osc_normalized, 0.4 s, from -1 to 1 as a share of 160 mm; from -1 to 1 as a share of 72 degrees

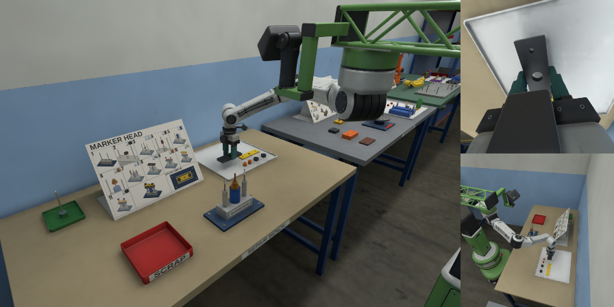R 909 53 861, -1 0 -100, 99 12 -1, 46. Base. Camera -75 765 1484, 72 -52 -45, -59 -81 0

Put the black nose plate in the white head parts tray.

[0.051, -0.031, -0.231, 0.000, 0.000, 0.000, 0.24, 0.000, 0.000, 0.000]
